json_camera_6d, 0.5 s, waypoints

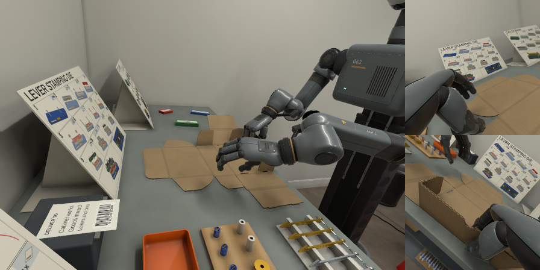R 206 49 838, -10 95 30, -91 4 -42, 0, tips 17 37 122, 24 51 124, 6 49 123, -13 47 121. L 83 77 577, -49 56 67, 86 42 27, 52, tips 17 -12 123, 27 -81 125, 6 -81 124, -16 -81 121. Base. Camera 369, 11 -92 -38
{"right": {"position": [0.206, 0.049, 0.838], "rotation": [0.411, 0.313, -0.856, -0.906, 0.040, -0.421], "gripper": 0.000, "thumb": [0.017, 0.037, 0.122], "index": [0.024, 0.051, 0.124], "middle": [0.006, 0.049, 0.123], "ring": [-0.013, 0.047, 0.121]}, "left": {"position": [0.083, 0.077, 0.577], "rotation": [0.132, -0.712, 0.690, 0.864, 0.424, 0.272], "gripper": 0.052, "thumb": [0.017, -0.012, 0.123], "index": [0.027, -0.081, 0.125], "middle": [0.006, -0.081, 0.124], "ring": [-0.016, -0.081, 0.121]}, "base": [0.000, 0.000, 0.000]}

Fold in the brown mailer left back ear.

{"right": {"position": [0.205, 0.059, 0.842], "rotation": [0.409, 0.314, -0.857, -0.909, 0.053, -0.414], "gripper": 0.000, "thumb": [0.021, 0.066, 0.109], "index": [0.022, 0.033, 0.115], "middle": [0.006, 0.042, 0.120], "ring": [-0.013, 0.043, 0.118]}, "left": {"position": [0.070, 0.087, 0.565], "rotation": [0.151, -0.726, 0.671, 0.844, 0.448, 0.294], "gripper": 0.052, "thumb": [0.017, -0.012, 0.123], "index": [0.026, -0.081, 0.125], "middle": [0.006, -0.081, 0.124], "ring": [-0.016, -0.081, 0.121]}, "base": [0.000, 0.000, -0.001]}
